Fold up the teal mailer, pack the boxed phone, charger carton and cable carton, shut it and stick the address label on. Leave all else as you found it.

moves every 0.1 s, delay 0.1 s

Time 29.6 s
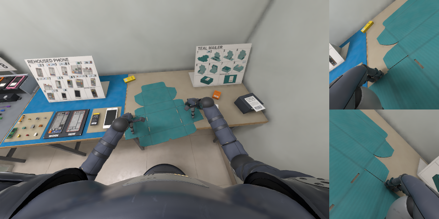C557 R544669354501600496473504596096t515488623i521606624m505606625r487607622l472604602e579626259 L445669326501600496527496404096t515512623i521394624m504394625r487393622l472396602e413627233 E501557

L499503497
R501503498498500499500m500497501
Lm500505502
hold
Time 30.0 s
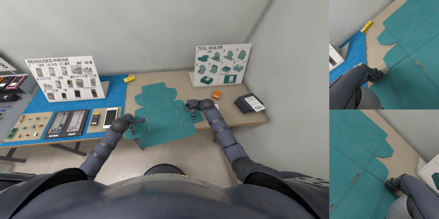C557 R544669352501600496474504596096t515488623i521605624m504606625r487607622l472604602e580626257 L445669325501600496526496403096t515512623i521394624m504393625r487393622l472396602e412627232 E501557

R500500499t500504501i500495501m500498501r500496500l500497502 L500500499t500496501i500504501m500507501r500504500l500503502
R500484500t500511501i500487501m500499500r500488500l500491505 L500484500t500489501i500512501r500512500l500509505
R499467499500500500500t500512501r500488500 L500468503499501499500t500487501i500512501m500500499r500512500
R496466490505500502500t500513500i500492499r500488500l501491504 L502467507500506499500t500487500i500512500m500495499r500512500l501509504
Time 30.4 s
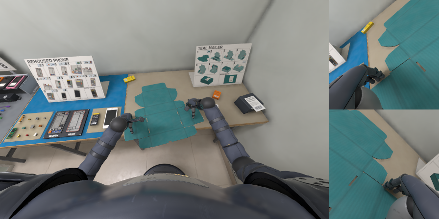C557 R544664352501600496474505596089t515495624i521595627m504604625r488598622l472599605e580626257 L445664325501600495526495403088t515505624i521403626m504399626r488401622l472401605e412627232 E501557

R493477476509499504500t500512500i500492499r500488500l501490503 L505477510500510500500t500488500i500512500r500512500l501510503
R490489463513498505500t500513500i500489500r500488500l501490502 L508487513500514500500t500487500i500512500r500512500l500510502
R488496455516497506500t500514500i500489500r500488500l500488501 L511494515501517500500t500486500i500512500r500512500l500512501
R487499452517497507500t500512500i500488500r500488500l500488500 L511498516501519500500t500488500i500511500r500512500l500512500
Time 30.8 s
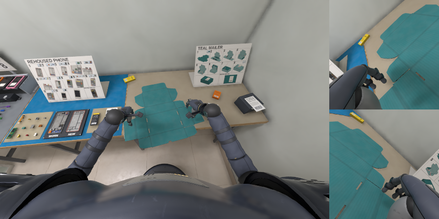C557 R541655340495599511472488595068t515511624i521583626m504605625r488583622l473586609e584627245 L448655330501600495508495400068t515489624i521418625m504394625r488416622l472414609e409625239 E501557

R486499451517497507500t500510500i500488500r500488500l500489500 L511499516501519499500t500497500i500502500m500504501r500495500l500495500
R486500451517497507500t500508500i500489500r500493500l500490500 L511499516501518499500t501484497i500508499m500511501r500493500l500493500
R487501452518497507500t500506500i500494500r500495500l500495500 L511499516501518499500t500499500i500503500m500507500r500505500l500502499
R487500452518497507500t500502500i500497500r500497500l500497500 L511499516501519499500t499500500m500511499r500508500l500510499
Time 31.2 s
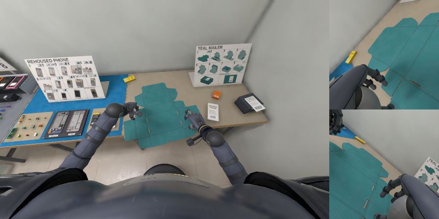C557 R535654323485593533471464589050t515522624i521570626m504605625r488571622l473573609e585625214 L452655336500600496483496401052t515479624i521425625m504399626r488417622l472414610e405623248 E501557

R486501452518497507500t500502500 L511499516501519500500t499505501m500511499r500505500l500509500
R486503455518497507500t501508498i500494499m500496501r500510500l500511500 L511499516501519500500m500512500r500503500l500504500
R487506458517497507500t500501500i501500500m500496500r500499500l500499500 L511499516500518499500m500512500
R488512467517497507500i500501500m500489500 L511499517500518499500m500512500
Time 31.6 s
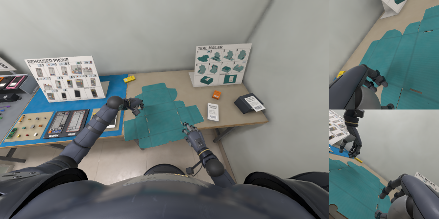C557 R528654301473577558473436572040t516529624i521565625m504603626r488574622l473576610e581614189 L458654344499600498452497412043t515479624i521428626m504414625r488425622l472425609e403619258 E501557

R489519476518497507500m500489500r500494500l500497500 L511501516501519499500m500512500
R490526486518497507500i500501500m500488500l500498500 L512504515501519499500t501484496i500508498m500501499
R490531495517497507500m500488500 L513507513501518500500t501500500i500500499m500502500
R491533500517497507500m500488500 L515511512501518500500t500503500i500498500m500502500
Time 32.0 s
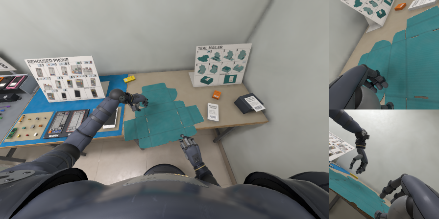C557 R523662293464555575478417551037t515526624i521567625m504589625r488568622l472571610e576613184 L463655351499600498429498429029t515472623i521432625m504424625r488427622l472425609e403615268 E501557

R492532501516497506500m500488500 L516515511501519499500t500508502
R495520501510498504500m500488500 L517517510501519499500
Rm500488500 L516517509501517499500
Rt501517496i500492498m500498499 L509510505501511500500
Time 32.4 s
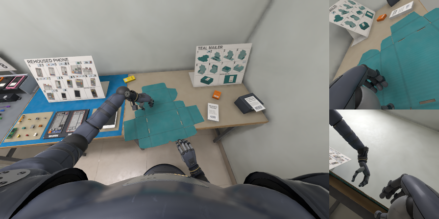C557 R520672293457537583483407533030t515526624i521567625m504574626r488568622l472570609e571622196 L470662355500600499412500452036t515479624i521428625m504427625r488427622l472425609e409614276 E501557

Rt500501500i499500500m500497500
R500500499t500497500i500502500m500497500 L500500499
L500500499
hold
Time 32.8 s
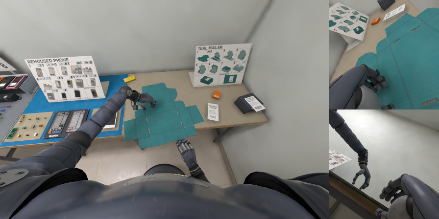C557 R520672293457537582483407533024t515529624i521567625m504569625r488568622l472570609e571622197 L472664356500600500409500458036t515479625i521428625m504427625r488427622l472425609e412613279 E501557

hold
hold
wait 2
R498499509 L500504498
R495499519 L501508497
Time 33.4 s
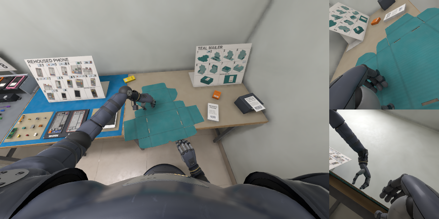C557 R520672293457537582483407533026t515526624i521568625m504567625r488568622l472570609e571622197 L472664356500600500410500457036t515479625i521428625m504427625r488427622l472425609e412613279 E501557

R494499521 L501511496
R495500518 L501510497
R497500511
L500501499
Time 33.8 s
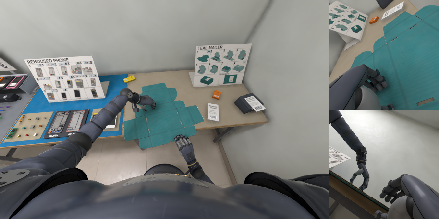C557 R518672300457537582483407533026t515526624i521568625m504567625r488568622l472570609e569625202 L472667355500600500410500457036t515479625i521428625m504427625r488427622l472425609e412615277 E501557

hold
Rt500503500i500497500m500496500r500495500l500496500
Rt500504500i500496500m500495500r500494500l500495500 L500500500
Rm500495500r500494500l500494500
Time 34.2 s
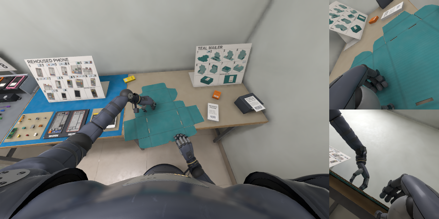C557 R518672302457537582483407533025t515527624i521567625m504566625r488567622l472569609e569625202 L472668355500600500410500457036t515479625i521428625m504427625r488427622l472425609e412615277 E501557

Rt500503500i500496500m500495500r500494500l500494500
Rt500503500i500496500m500495500r500494500l500494500
Rt500503500i500496500m500495500r500494500l500494500
Rt500503500i500496500m500495500r500494499l500494500
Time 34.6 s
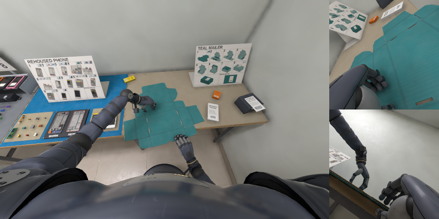C557 R518672302457537582483407533015t515531624i521562625m504560625r488559622l472561610e569625202 L472668355500600500410500457036t515479625i521428625m504427625r488427622l472425609e412615277 E501557

Rt500503500i500496500m500495500r500494499l500494500
Rt500504500i500496500m500500499
Rt500504500i500496500m500501499r501500500
Rt499504500i500496500r500501500
